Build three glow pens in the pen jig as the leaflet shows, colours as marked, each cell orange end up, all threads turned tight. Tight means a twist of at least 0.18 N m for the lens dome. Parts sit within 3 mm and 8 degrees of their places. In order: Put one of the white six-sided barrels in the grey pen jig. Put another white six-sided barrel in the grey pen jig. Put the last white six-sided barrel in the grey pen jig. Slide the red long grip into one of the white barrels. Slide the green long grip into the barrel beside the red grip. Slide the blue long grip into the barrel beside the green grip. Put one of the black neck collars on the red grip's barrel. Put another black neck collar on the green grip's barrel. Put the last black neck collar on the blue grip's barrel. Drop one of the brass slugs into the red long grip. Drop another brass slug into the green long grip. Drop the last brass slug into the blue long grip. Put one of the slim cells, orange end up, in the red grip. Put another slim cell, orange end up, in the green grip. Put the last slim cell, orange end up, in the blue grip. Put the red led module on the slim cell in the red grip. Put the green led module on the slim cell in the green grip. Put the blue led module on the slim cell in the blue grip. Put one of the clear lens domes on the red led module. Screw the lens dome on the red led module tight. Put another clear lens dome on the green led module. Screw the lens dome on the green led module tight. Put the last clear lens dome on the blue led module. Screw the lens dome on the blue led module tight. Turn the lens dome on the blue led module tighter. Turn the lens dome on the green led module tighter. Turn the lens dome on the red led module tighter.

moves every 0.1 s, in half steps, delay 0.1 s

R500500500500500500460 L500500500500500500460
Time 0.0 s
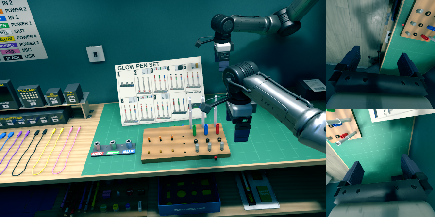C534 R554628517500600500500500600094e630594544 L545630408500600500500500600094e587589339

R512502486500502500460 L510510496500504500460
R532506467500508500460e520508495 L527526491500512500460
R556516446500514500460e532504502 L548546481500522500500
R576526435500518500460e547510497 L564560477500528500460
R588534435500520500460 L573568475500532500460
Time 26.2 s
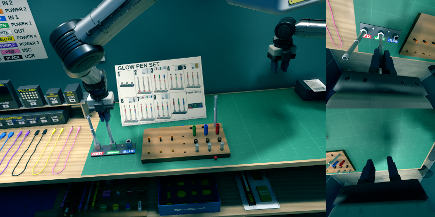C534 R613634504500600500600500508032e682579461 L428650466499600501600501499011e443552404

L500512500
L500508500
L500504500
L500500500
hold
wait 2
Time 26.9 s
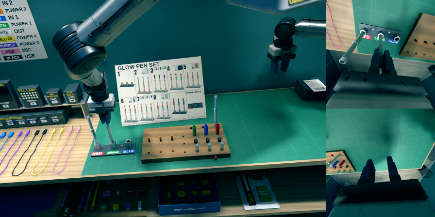C534 R613634504500600500600500508032e682579461 L428653466499600501600501499011e444553405

hold
hold
L500500500500500500517
hold
hold
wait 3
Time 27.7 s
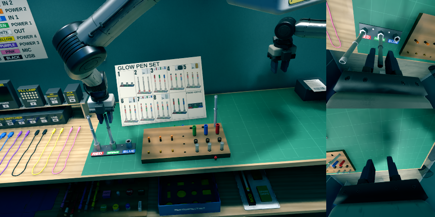C534 R613634504500600500600500508032e682579461 L428653466499600501600501499028e444553405

L500492500
L500468500
L507446502
L535442508
L570454513
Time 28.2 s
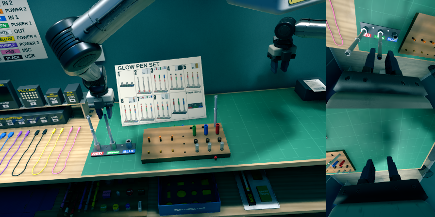C534 R613634504500600500600500508032e682579461 L429645466499600501600501499028e442550403

L599476519
L607492519
L613500522
L613498522
L614498521
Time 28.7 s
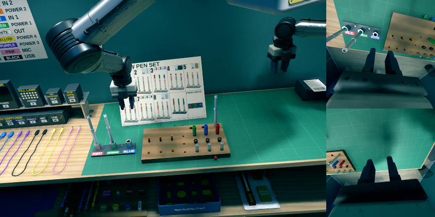C534 R613634504500600500600500508032e682579461 L455641470499600501600501499028e443550401

L613498522
L613500522e522536532
L613500522
L611498521499500499500
L611498521
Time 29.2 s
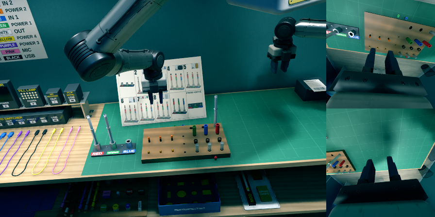C534 R613634504500600500600500508032e682579461 L481640474499600501600501499028e449560407

L613500522
L613500522
L611498521
L611498521
L613498522e561542549
